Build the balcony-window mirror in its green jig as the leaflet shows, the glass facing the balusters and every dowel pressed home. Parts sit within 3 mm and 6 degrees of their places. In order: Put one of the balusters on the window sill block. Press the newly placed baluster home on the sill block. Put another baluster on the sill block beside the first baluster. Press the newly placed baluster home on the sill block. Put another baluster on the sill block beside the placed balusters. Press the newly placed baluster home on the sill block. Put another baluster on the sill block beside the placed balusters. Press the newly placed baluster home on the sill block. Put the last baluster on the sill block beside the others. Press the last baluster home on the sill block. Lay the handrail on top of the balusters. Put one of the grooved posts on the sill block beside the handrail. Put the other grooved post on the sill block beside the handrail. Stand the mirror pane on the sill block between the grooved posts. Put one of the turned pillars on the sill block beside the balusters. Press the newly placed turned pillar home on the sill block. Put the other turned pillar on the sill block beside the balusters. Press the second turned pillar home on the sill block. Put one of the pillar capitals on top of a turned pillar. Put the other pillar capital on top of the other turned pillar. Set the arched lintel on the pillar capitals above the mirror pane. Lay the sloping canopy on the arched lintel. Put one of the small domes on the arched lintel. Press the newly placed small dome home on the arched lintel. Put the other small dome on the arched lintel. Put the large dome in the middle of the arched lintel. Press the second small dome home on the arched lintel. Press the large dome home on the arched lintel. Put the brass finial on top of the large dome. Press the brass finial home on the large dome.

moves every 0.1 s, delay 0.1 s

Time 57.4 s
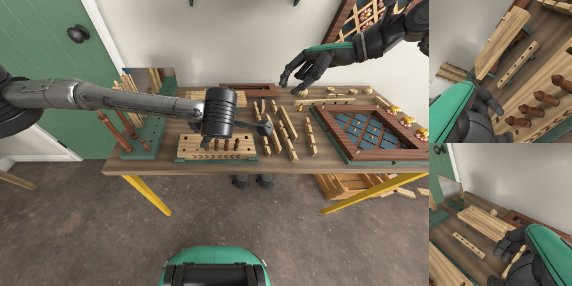C551 R552554343446582481467500594028t515525624i524568626m506568625r490541566l478539560e618544257 L489582321473596504501505400014t514474624i515432625m506457570r490460564l479462557e419528293 E500538

L449496503500501500500m500500502r500500502l500500501e451496473
L446496502m500500502r500499501l500500501e450495467
L446495502m500500502e451498462
L447496502500500500500m500500502l500499501e456502459
L450495503501501500500e461502457
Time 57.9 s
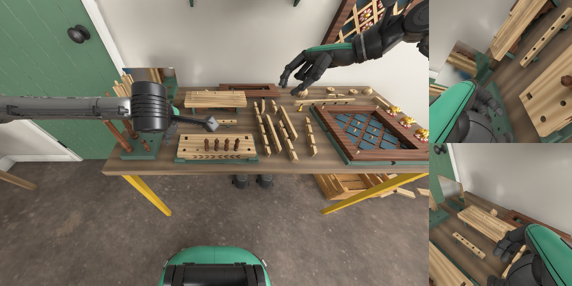C551 R552554343446582481467500594028t515525624i524568626m506568625r490541566l478539560e618544257 L462580323473596505500505400014t515474624i515433625m507457573r490460566l479462559e394527278 E500538

L456497502e469501460
L465498501e477503467
L476497501500500500500
L485499501
L493499501
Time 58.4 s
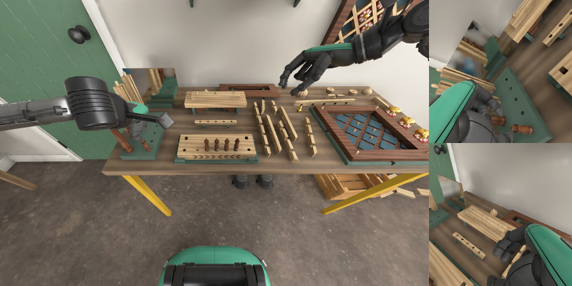C551 R552554343446582481467500594028t515525624i524568626m506568625r490541566l478539560e618544257 L443579324473596506499506400014t515474624i515433625m507457574r490460566l479461560e379529259 E500538

hold
L500500500
hold
L500503500
L500509499501500499500
L500514498501499499500
L499517498
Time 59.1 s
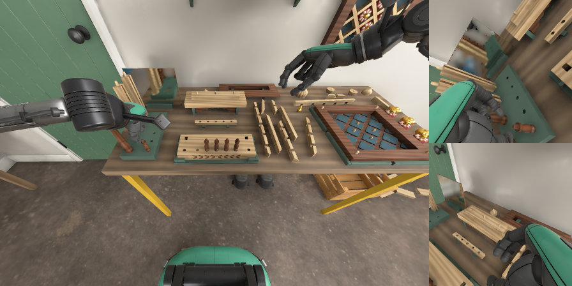C551 R552554343446582481467500594028t515525624i524568626m506568625r490541566l478539560e618544257 L443582324474596506499506400014t515474624i515433625m507457574r490460566l479461560e378530258 E500538

L500516499
L500514499
L500509500t501495500i500503500
L500505500i500504500
L500502500t500495500
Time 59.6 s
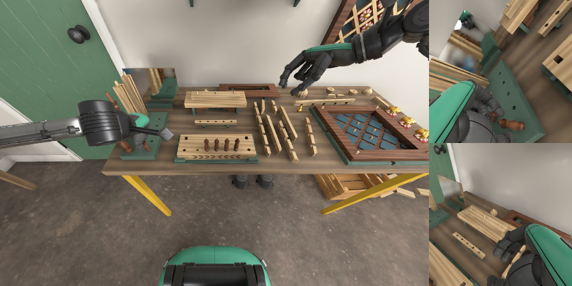C551 R552554343446582481467500594028t515525624i524568626m506568625r490541566l478539560e618544257 L442589324474596506500506400011t515471625i515434625m507457574r490460566l479461560e379532258 E500538

Lt500495500i500504500
Lt500496500i500504500
Lt500495500i500504500
Lt500499500i500501500
Lt501495498i501504498r500500499l500500499
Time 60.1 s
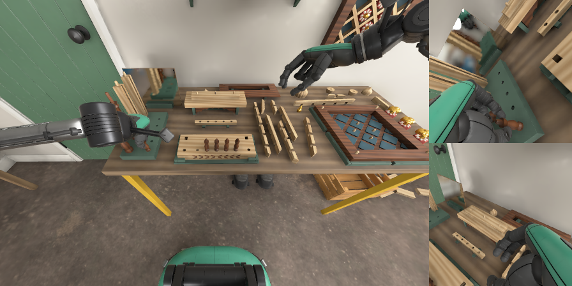C551 R552554343446582481467500594028t515525624i524568626m506568625r490541566l478539560e618544257 L442589324474596506500507400003t515466625i515439626m507457574r490460566l479461560e379532258 E500538

Lt501491497i502509497m500500497r500500497l500500497
L500497500t501488496i502511497l501500497
L500488500m500500497r500500497
L502482500i501510497m500500497r500500497l501499498
L507482499m500500497l500500498
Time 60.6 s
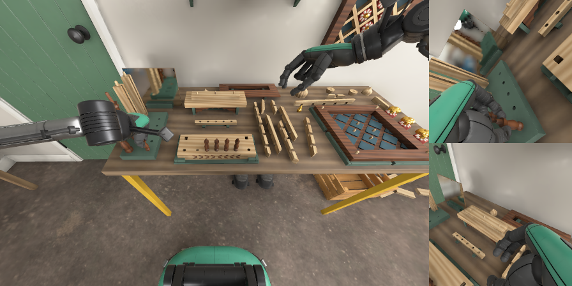C551 R552554343446582481467500594028t515525624i524568626m506568625r490541566l478539560e618544257 L443586324474596507500507400002t515465624i516440625m507457570r490460562l479461556e378531258 E500538

L514486499m500500497r500500497l500500498e506492512
L523491499m500500497l500500498e512492521
L531495498500500500500m500500497r500500497l500499498e518494528
L541495498e526494536
L547494497m500500497r499499498l500499498e534494540
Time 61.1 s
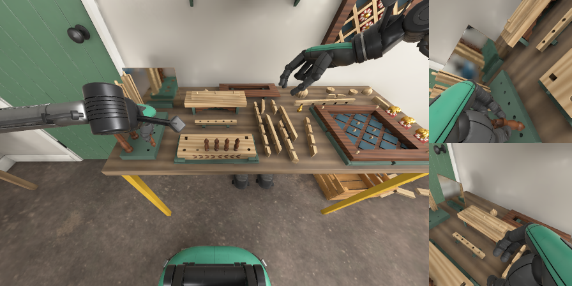C551 R552554343446582481467500594028t515525624i524568626m506568625r490541566l478539560e618544257 L452581323474596507500507400002t515465624i516440625m507456566r491460559l479460553e383528266 E500538

L550494496e539494540
L549494496e542495536
L544495497m500499499r500499499l500499499e540497530
L536496498e534498522
L527500498500501499500e525500514
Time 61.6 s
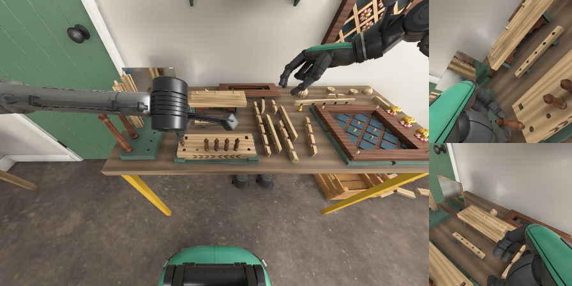C551 R552554343446582481467500594028t515525624i524568626m506568625r490541566l478539560e618544257 L478577321474596506500507400002t515465624i516440625m507456563r490458557l478458551e407525287 E500538

L518503498r500498499
L510507499
L504509499
hold
hold
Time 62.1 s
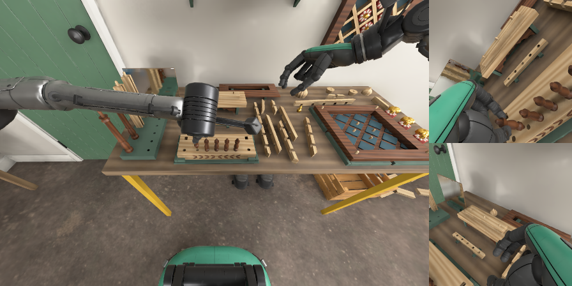C551 R552554343446582481467500594028t515525624i524568626m506568625r490541566l478539560e618544257 L485580321475597506499506400002t515465624i516440625m507455563r490457556l478458551e412527290 E500538

hold
L500500500
hold
L500501500502500501500
L500501499504500501500
L500502498
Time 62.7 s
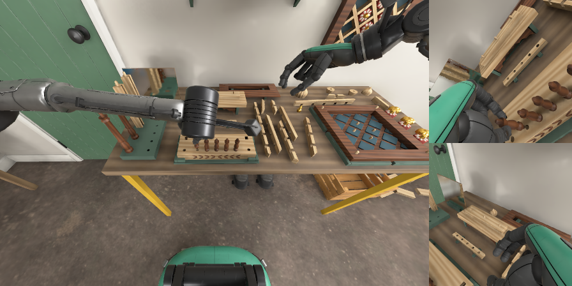C551 R552554343446582481467500594028t515525624i524568626m506568625r490541566l478539560e618544257 L485581321474596508499508400002t515465624i516440625m507455563r490457556l478458551e412527290 E500538

L500504499
L500505499
L500505500
L500504500
L500504500
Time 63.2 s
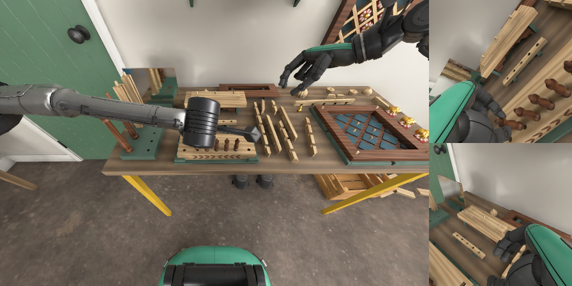C551 R552554343446582481467500594028t515525624i524568626m506568625r490541566l478539560e618544257 L485583320474596510499510400002t515465624i516440625m507455563r490457556l478458551e412528290 E500538

L500504499
L500504499
hold
L500501500
hold
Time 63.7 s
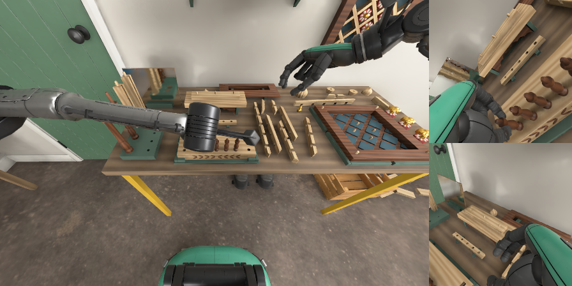C551 R552554343446582481467500594028t515525624i524568626m506568625r490541566l478539560e618544257 L485585320474596510499510401002t515465624i516440625m507455563r490457556l478458551e413529290 E500538

hold
Lt501491497i501509497
L500500500500499500500t501496499i501504499
L500500500500497500500t500501500i500499500
Lt500501500
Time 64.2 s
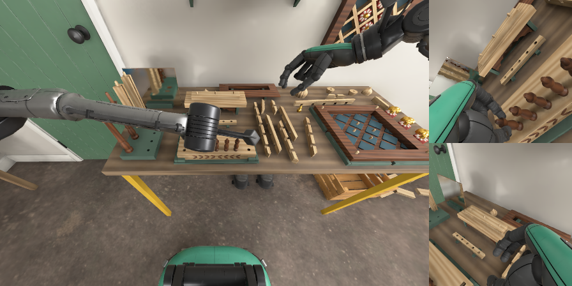C551 R552554343446582481467500594028t515525624i524568626m506568625r490541566l478539560e618544257 L485585321474596510500510400003t515465624i516440625m507455563r490457556l478458551e413529291 E500538

Lt500502500i500498500
Lt500502500i500498500
L500499500
L500497500500501500500t500502500m500501503r500502502l500501502
L500495501m500501504r500501504l500501503
L499494501500502500500t500498500i500502500m499501511r500503510l501503508
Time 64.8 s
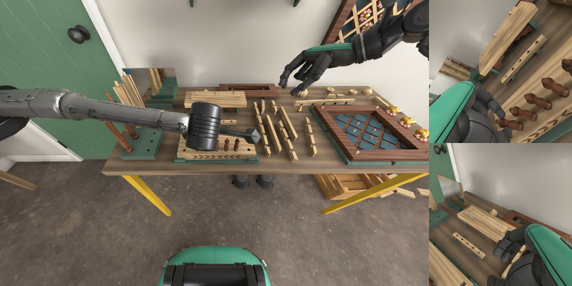C551 R552554343446582481467500594028t515525624i524568626m506568625r490541566l478539560e618544257 L485585321474596509501510400007t515469624i516436625m507456563r490457556l478458551e413529291 E500538

L499494501t500495500i500505500l501502507
L500494500i500505500
L500495500t500495500i500505500
Lt500495500i501505500
L500501499t500495500i501506500
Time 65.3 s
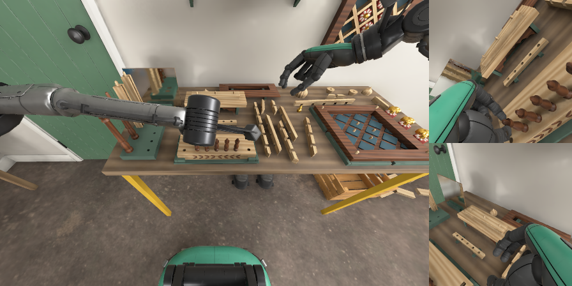C551 R552554343446582481467500594028t515525624i524568626m506568625r490541566l478539560e618544257 L485582321474596510499510400000t515464624i516441626m506457574r490460566l479461559e412528290 E500538

L500504499t500495500i500501500
L500506500t501496498i501505498e502499501
L500507500t502492497i502511496m500500497r500499498l500500498
L500508500t503489495i502516494r500500497l501500497
L499510500m500500497r500500497
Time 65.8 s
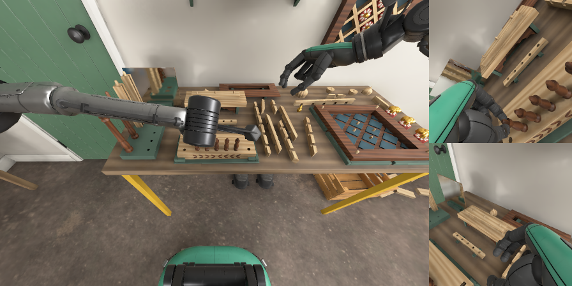C551 R552554343446582481467500594028t515525624i524568626m506568625r490541566l478539560e618544257 L485582321474596510499511401000t514461624i516443626m506457573r490460565l479461558e413527291 E500538

L499512500t504488496m500500497r500500497l501499497
L500500500500500500500t503488496m500500497r500500497
L499500500
Lm500500497r500500497l500500498
hold
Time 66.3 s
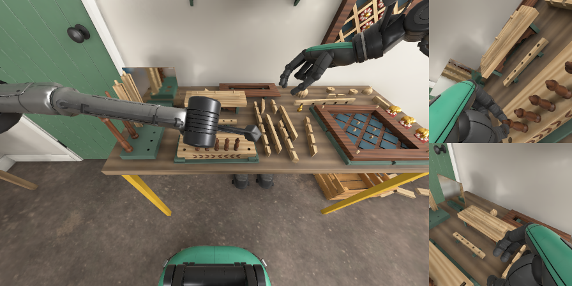C551 R552554343446582481467501594028t515525624i524568626m506568625r490541566l478539560e618544257 L485582321474596511499511401000t513461624i516445625m506456569r490460561l479460555e413527290 E500538

Li502512495m500500497r500499497l500500498
hold
L500501500499500500500t503490497i502510496m500500498
L500501500499499500500t501496499i501504499m500500501r500500501
L500501500500498500500t500501500i500499500r500501501l500500501
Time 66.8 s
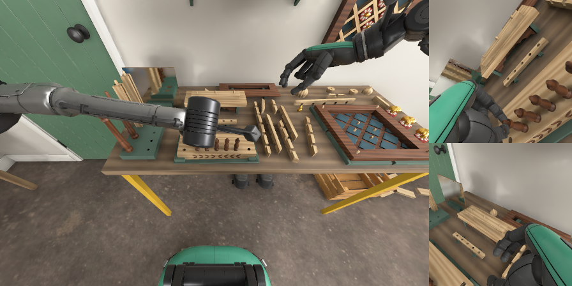C551 R552554343446582481467500594028t515525624i524568626m506568625r490541566l478539560e618544257 L485582321474596510499510401000t513461624i516445625m506456565r490459557l479460552e413527290 E500538

L500501500500498500500t500501500
Lt500502500i499498500
Lt500502500i499498500
Lt501505500i499494500m500500501r500500501l500500501
Lt502511500i499489500m500500502r500500503l500500503
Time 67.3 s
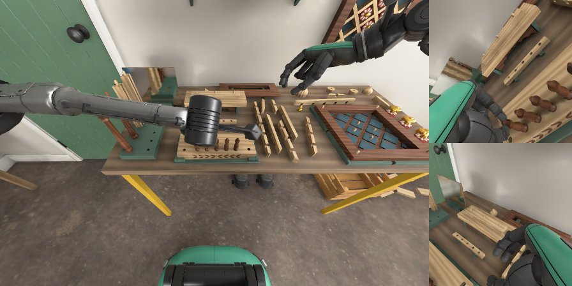C551 R552554343446582481467500594028t515525624i524568626m506568625r490541566l478539560e618544257 L485582321474596509502510401000t512464624i516443625m506456567r491460559l479460553e413528291 E500538

Lt503512500i499492500m500499503r500500504l500500503
Lt502507500m500499504r500501503l500500503
Lt501500501m500500502r500500502
R493504502501501498500 L494496504t500503501i500495500m500500502r500500502l500500502
R483511505501503494500 L486492511500500499500t500503500m500500502
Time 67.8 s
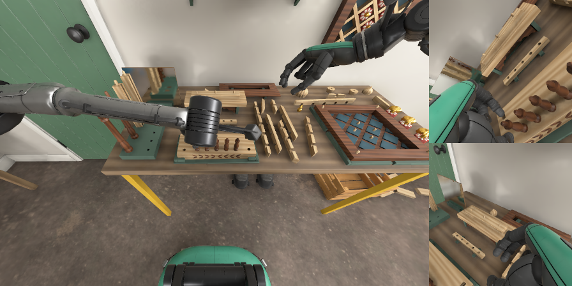C551 R552554343447582481467500594028t515525624i524568626m506568625r490541566l478539560e618544257 L485583321474596509502510401015t515475624i515433625m506456571r491460563l478460557e412528290 E500538

R469518508502506491500 L476486519499500497500r500500502
R459524511503508488500 L467481526499501497500t500501500i500499500m500500502r499499502l501501502
R454527512504508486500 L462478530499501497500e465493476
R453528513504508485500 L461477531500501497500m500501501e470492476
R454529513504509484500 L462477530500500497500e473495477
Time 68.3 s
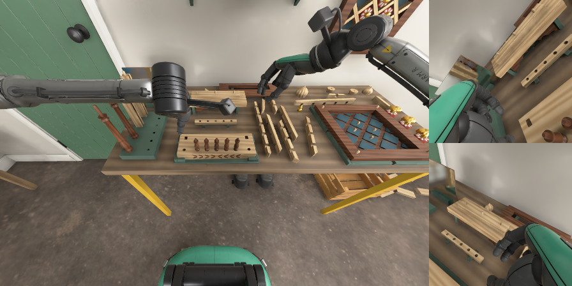C551 R535566349462592490478502597028t515525624i524568626m506568625r490541566l478539560e609547269 L470574333478597508501508400021t515478625i515429626m506456574r490460566l479461560e397525280 E500538

R454530513504509484500 L462477531499500496500e478496479
R453529513505509485500 L462478531499501496500
R453529513505509485500 L461478531500501497500
R458527512504508487500 L461477531500501497500
R464523510503507489500 L462477531500500497500
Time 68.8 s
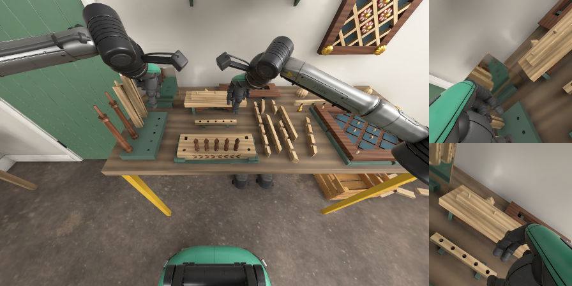C551 R514580356485599499492500600028t515525624i524568626m506568625r490541566l478539560e592549283 L452563348484598507500507400020t515478625i515429626m506456574r490460566l479461560e389524272 E500538

R474517508503506491500 L463477530500500497500
R482512505502504493500 L463478529499501497500
R490507503 L467480526500501497500e500494499
L472483522500500498500
L479487517500500499500
